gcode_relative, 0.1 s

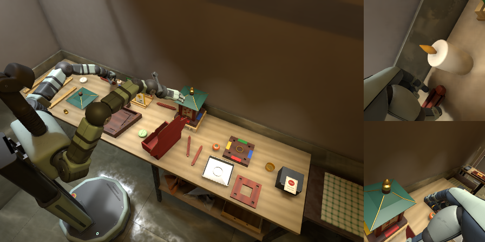R 659 -203 361, 36 31 -88, 65 -76 0, 81, tips 13 -10 103, 18 89 104, 3 90 105, -11 90 102. L 633 485 26, -6 20 -98, -95 -31 0, 19, tips 13 -17 104, 13 -61 105, 5 -37 62, -9 -34 56. Base. Camera 108 -802 1204, 44 43 -79, 72 -69 3

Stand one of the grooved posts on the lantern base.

T2 G91 G1 X-0.2 Y0.3 Z-3.5
